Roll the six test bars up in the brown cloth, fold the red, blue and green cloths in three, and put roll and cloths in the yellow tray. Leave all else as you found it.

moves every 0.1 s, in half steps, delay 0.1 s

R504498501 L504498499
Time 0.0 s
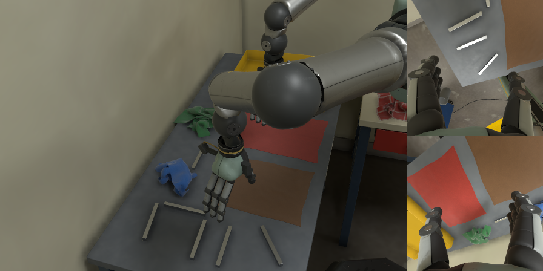C538 R541697533501600500431501427126t500425645i523574647m500574647r477574647e597597571 L504696436501600500569500573126t500576645i523426647m500426647r477426647e524584377

B503500505
B509500517
B519500534
L498500502 B527500549
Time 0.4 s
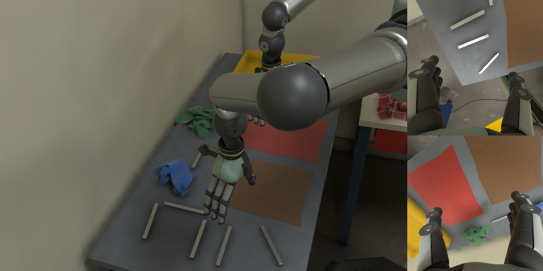C538 R536697530501600500435501424126t500425645i523574647m500574647r477574647e589597571 L503695431501600500565500576126t500576645i523426647m500426647r477426647e526584374

B534500560
B538500566
B539501568
B537501566
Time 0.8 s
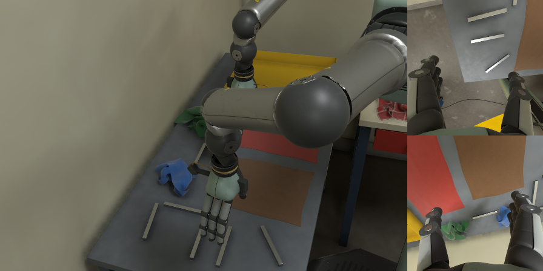C538 R512698520501600500451501413126t500425645i523574647m500574647r477574647e558597569 L499696416501600500549500587126t500576645i523426647m500426647r477426647e533584364

B532501558
B526500548
B518500533
B509500517
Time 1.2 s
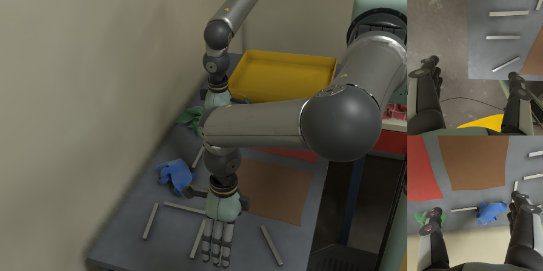C538 R497697508501600501464501407126t500425645i523574647m500574647r477574647e535597564 L499696403501600500536499593126t500576645i523426647m500426647r477426647e541583357

hold
hold
hold
hold
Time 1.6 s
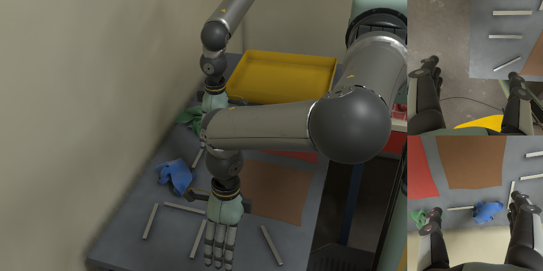C538 R497697507501600501465501406126t500425645i523574647m500574647r477574647e534597564 L500695403501600500535500594126t500576645i523426647m500426647r477426647e541584356

hold
hold
hold
hold
